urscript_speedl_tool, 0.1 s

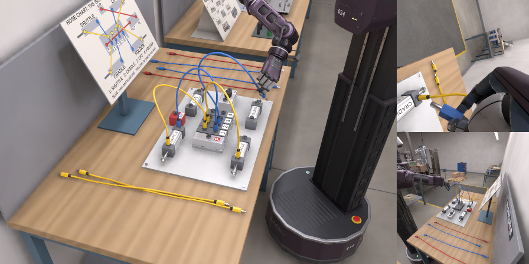R 206 728 1093, -48 88 -3, -7 -8 -99, 1, tips 14 30 103, 13 50 104, 5 38 53, -9 36 47, -18 36 42. Base. Camera 1839, 0 64 77, 100 1 0

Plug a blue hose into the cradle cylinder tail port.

speedl(in_tool([0.092, 0.010, 0.240, -0.13, -0.64, 0.00]), a=5)
rq_move(255)
set_thumb([0.000, 0.000, 0.000])
set_index([0.000, 0.000, 0.000])
set_middle([0.000, 0.000, 0.000])
set_ring([0.000, 0.000, 0.000])
set_little([0.000, 0.000, 0.000])
set_base([0.000, 0.000, 0.00])
